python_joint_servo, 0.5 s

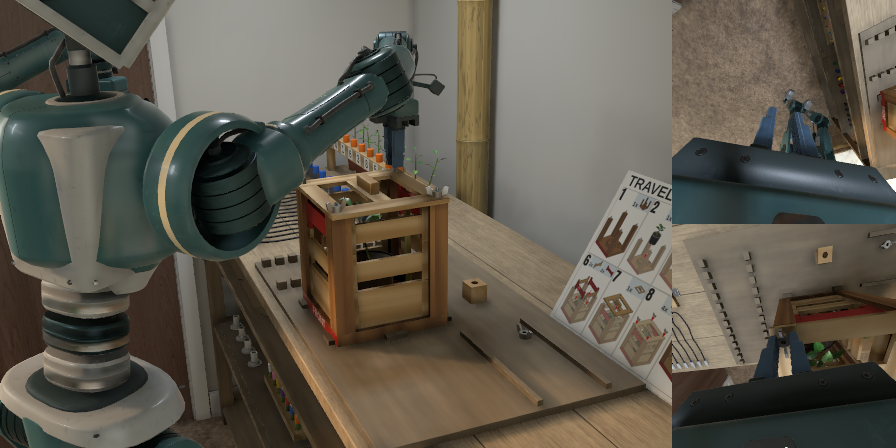R joints 107 7 -110 42 114 -91 61, 613 -105 276, 0 1 -100, -48 -87 -1, 16. L joints 127 85 -98 120 109 -113 56, 315 380 328, 0 -1 -100, 30 -95 0, 22. Torso joints 471. Base. Camera -556 -861 638, 75 58 -33, 60 -80 -4
right.servo_j([1.864, 0.126, -1.911, 0.729, 1.992, -1.592, 1.064])
right.gripper.move(0.016)
left.servo_j([2.223, 1.479, -1.716, 2.087, 1.896, -1.975, 0.973])
left.gripper.move(0.022)
torso.move(0.471)
base.move(0.000, 0.000, 0.000)

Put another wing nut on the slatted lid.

right.servo_j([1.851, 0.125, -1.915, 0.723, 1.988, -1.581, 1.258])
right.gripper.move(0.000)
left.servo_j([2.223, 1.478, -1.716, 2.086, 1.896, -1.974, 0.974])
